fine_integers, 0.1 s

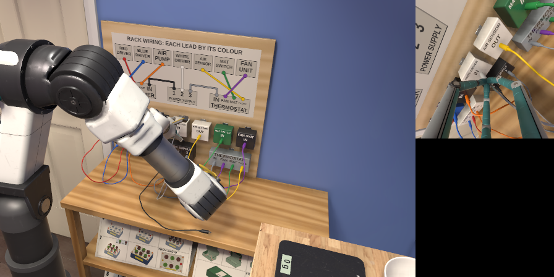R 654 -205 953, 81 -2 -58, -58 3 -81, 1, tips 0 1 200, 6 7 201, -5 9 201. Base. Camera -521 -507 1629, 86 12 -50, 17 -99 4
65352,-20522,95283,-16213,16817,-8568,99,0,135,19967,596,730,20118,-474,871,20134,0,0,0

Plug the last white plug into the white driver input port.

66061,-20699,95421,-16130,16751,-8678,436,0,851,19713,-628,-414,19574,844,-470,19545,17,10,2
